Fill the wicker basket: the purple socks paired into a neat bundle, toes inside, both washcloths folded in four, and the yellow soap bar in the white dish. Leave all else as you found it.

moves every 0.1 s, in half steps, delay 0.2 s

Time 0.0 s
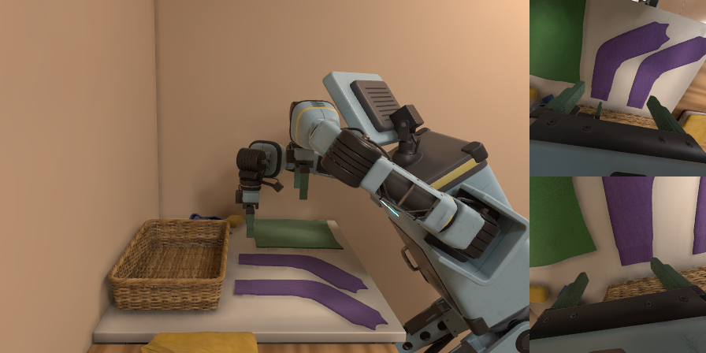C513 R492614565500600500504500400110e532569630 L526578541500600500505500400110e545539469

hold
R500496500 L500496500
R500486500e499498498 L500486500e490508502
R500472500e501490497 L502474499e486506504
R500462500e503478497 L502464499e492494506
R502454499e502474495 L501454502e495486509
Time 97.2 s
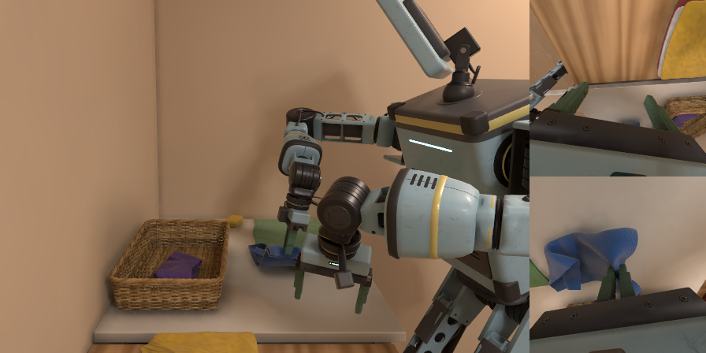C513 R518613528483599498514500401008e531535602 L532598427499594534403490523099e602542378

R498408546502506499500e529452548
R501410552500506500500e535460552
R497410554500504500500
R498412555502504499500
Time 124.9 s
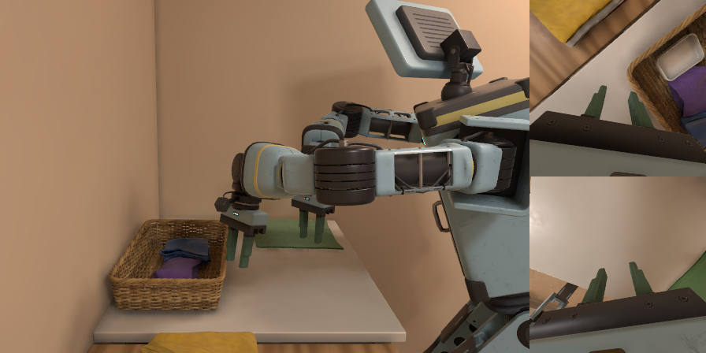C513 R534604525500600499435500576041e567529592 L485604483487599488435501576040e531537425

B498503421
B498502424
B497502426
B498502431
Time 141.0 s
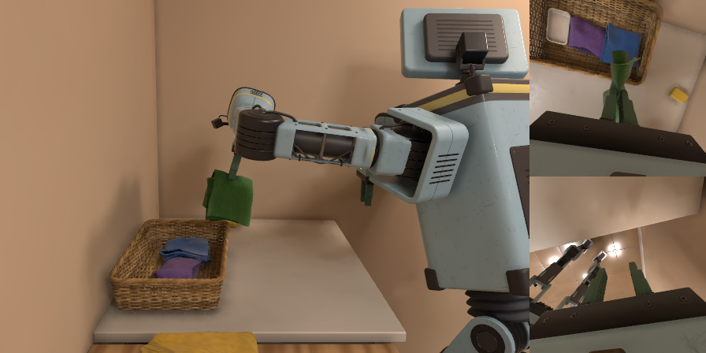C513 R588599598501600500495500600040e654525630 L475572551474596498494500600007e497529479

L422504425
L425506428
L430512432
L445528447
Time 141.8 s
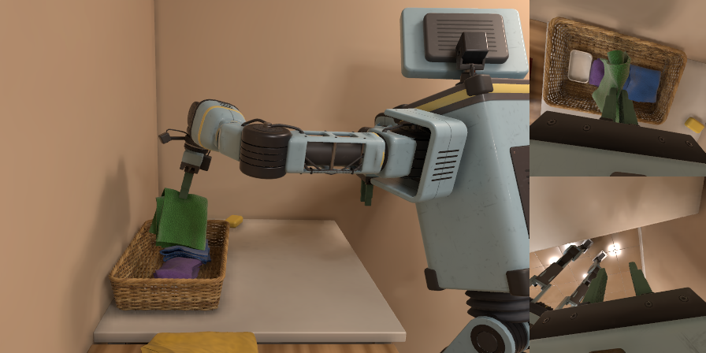C513 R588599598501600500495500600040e654525630 L447580524474597499495500600007e501535460

L498564555e485506550
L499556568
L498554572
L498552572
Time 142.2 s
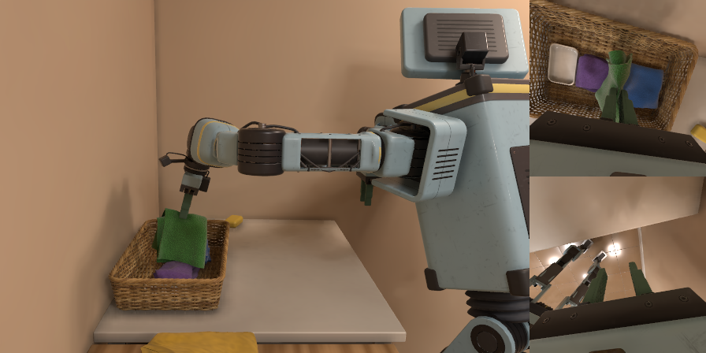C513 R588600598501600500494500600040e654524630 L446596533475597499495500600007e499536466

L498554571500498500500
L498554571
L498552571
L498544566
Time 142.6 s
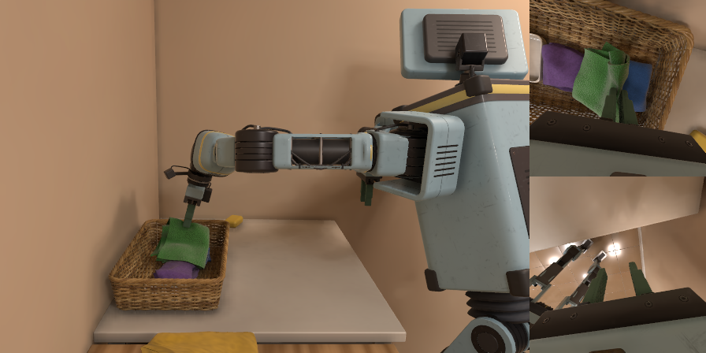C513 R588599598501600500495500600040e654525630 L445608549475597499494500600007e497539482

L497538560
L498534555
L498530551501500502525
L499516533
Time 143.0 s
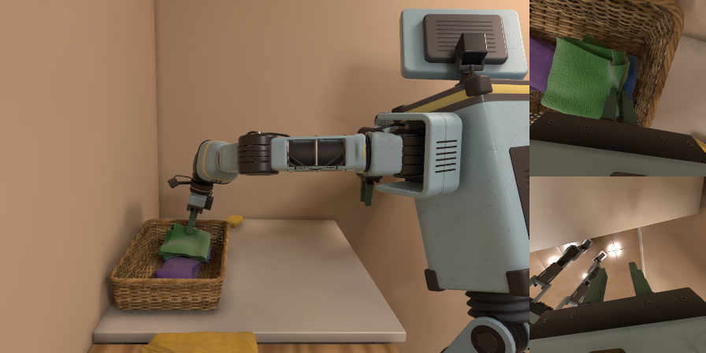C513 R588599598501600500494500600040e654525630 L445618563475597499494500600007e498544499

L500502511
L499492498
L499490498
hold
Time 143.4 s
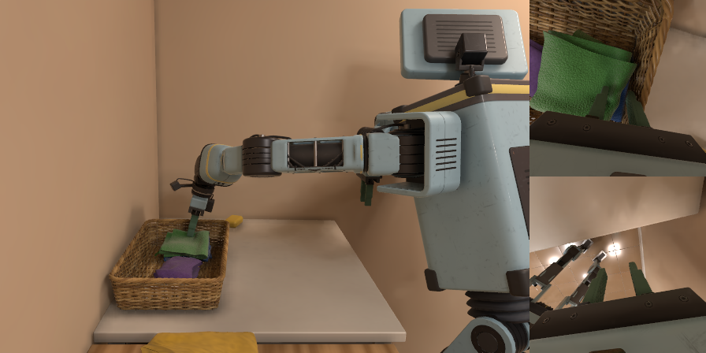C513 R588599598501600500494500600040e654525630 L444620568474597499494500600032e500547507

hold
L500500500
hold
L500494500
L500462496
L501426491
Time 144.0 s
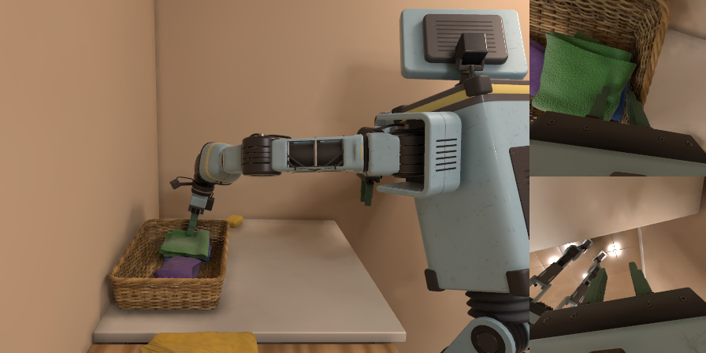C513 R588599598501600500495500600040e654525630 L444619568474597499494499600032e499546507

L499410487
L499418487
L499450494
hold
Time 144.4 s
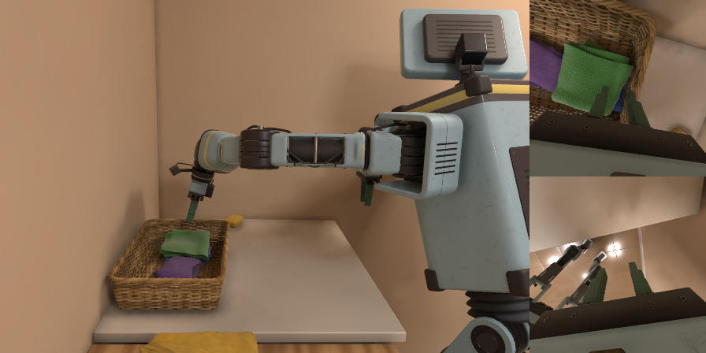C513 R588599598501600500494500600040e654525630 L444606567474597499494499600032e498540502

L500500500
hold
B501500499
B505498489
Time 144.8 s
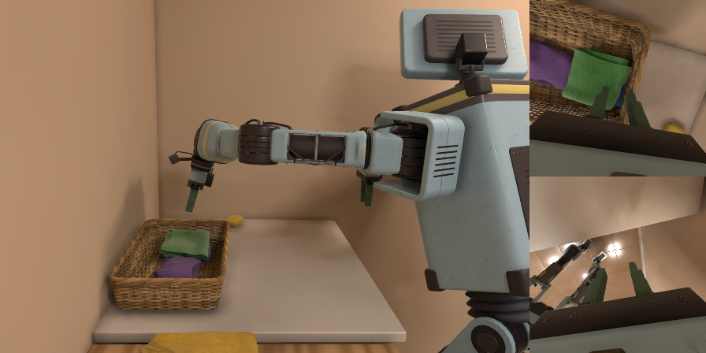C513 R588599598501600500495500600040e654525630 L444600566474597499494499600032e498538501

B512495472
B520491456
B524490449
B522491452
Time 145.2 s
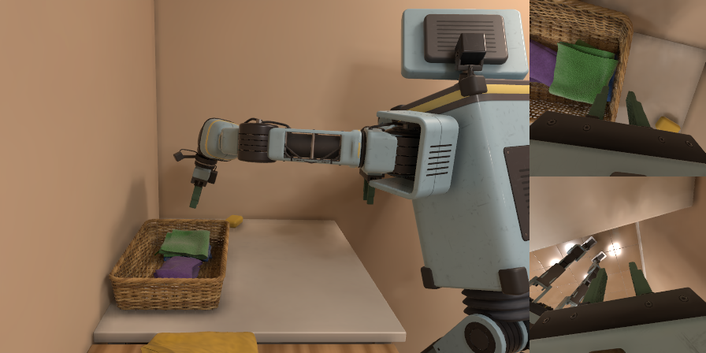C513 R592599603501600500500500600040e658525632 L447599579474597501500499600032e497538509

B516493466
B507497484
hold
hold
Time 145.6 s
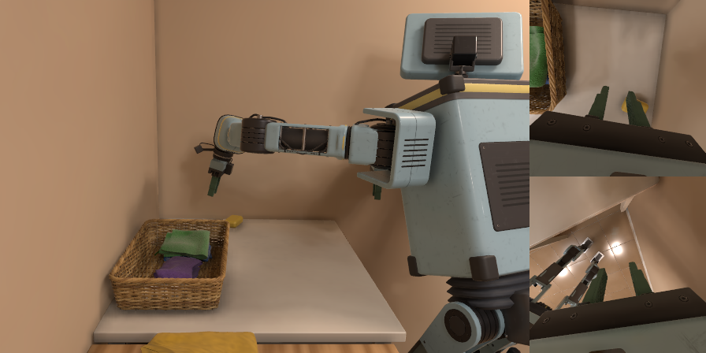C513 R603600619501600500513500599040e673525639 L456600614475597503512500599032e497538539

hold
hold
hold
hold
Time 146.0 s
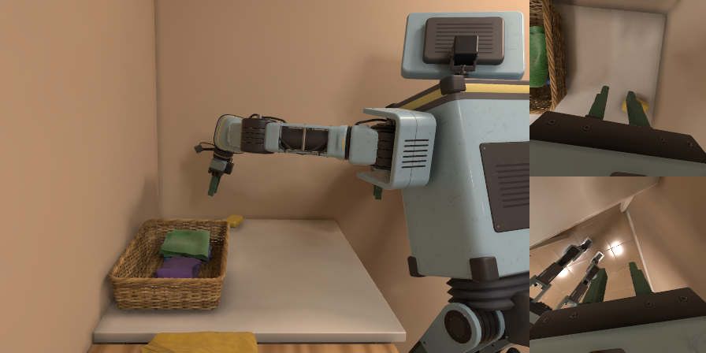C513 R603599618501600500513500599040e674525638 L456600612475597504512499599032e497538539

hold
hold
hold
L510508513503532501507
L519516524503564503514
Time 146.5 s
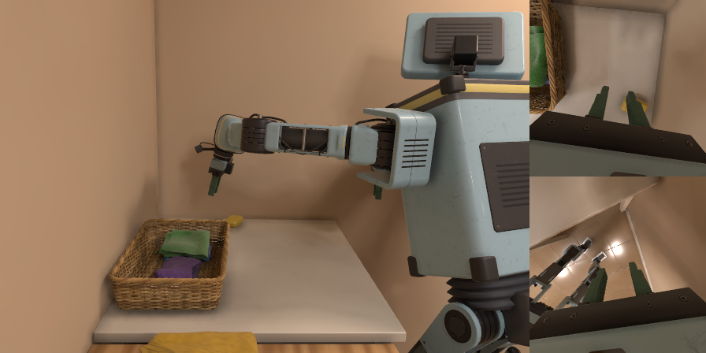C513 R603599618501600500513500599040e674525638 L456600613475597504512499599032e497538539

L524518525503574503500
L526518526505576502507
L527518528506576504500
L524520527506574504508
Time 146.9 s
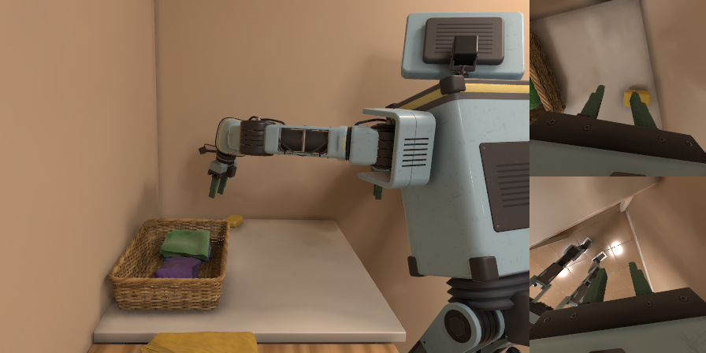C513 R603599618501600500513500599040e674525639 L460602617477596515548498588046e496540536

L526518526505574502500
L525520524503574503507
L528518525504576505500
L528518525506576504507
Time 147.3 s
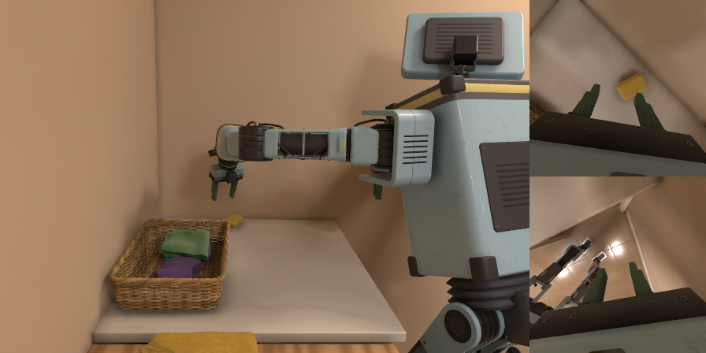C513 R603599618501600500513500599040e674525639 L465606622487595529588497548061e495543535

L527518523505574502500
L527518521503570503500e513512531
L516510513503544503500
L506502504
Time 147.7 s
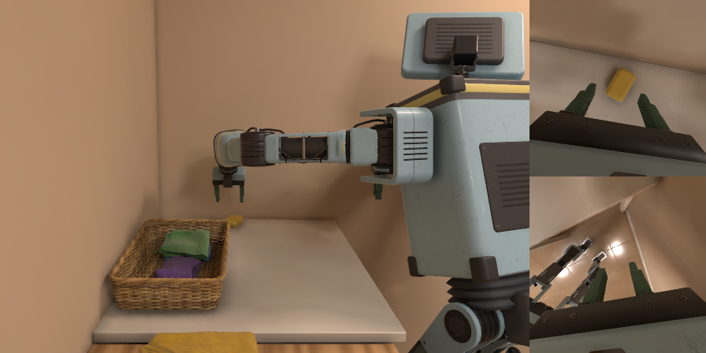C513 R603599618501600500513500599040e674525639 L471610628504594535600499492075e497547538

L499500498500502500500
L499500498
L501506502
L502532506500506500500
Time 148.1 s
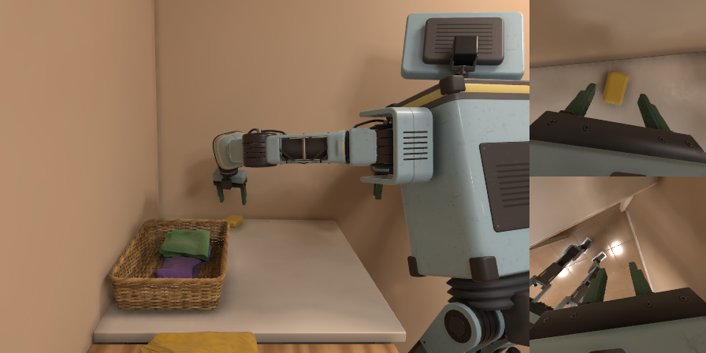C513 R603599618501600500513500599040e674525639 L473612629510593535596500473075e498548541

L504560509500514500500
L503566507500512500500
L502556506500508500500
L501546502
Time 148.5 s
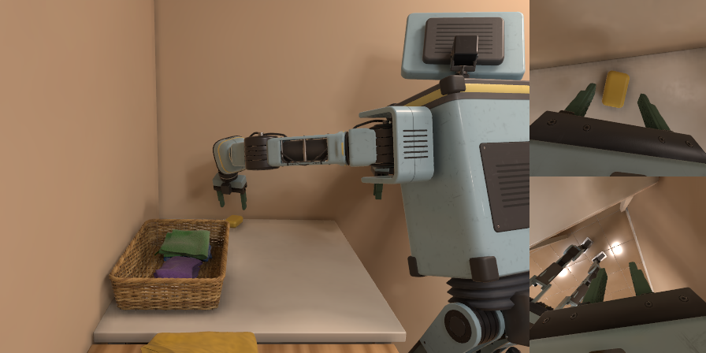C513 R603599618501600500513500599040e674525639 L474619630512593534595500468075e500551544

L501538502500500500464
L500524500
L500510500
hold
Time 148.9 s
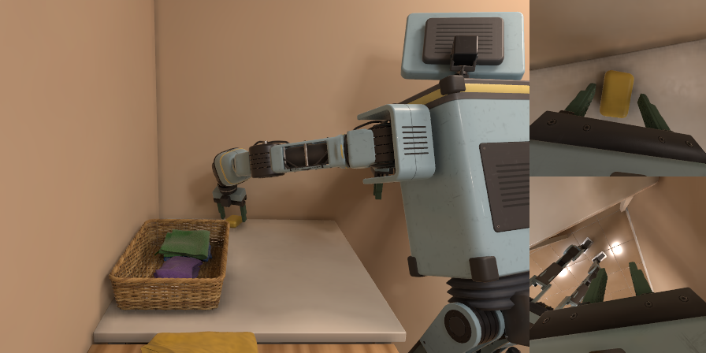C513 R603599618501600500513500599040e674525639 L474629631513593533594499465074e503557549

hold
hold
L500494500
L498456496500496500500
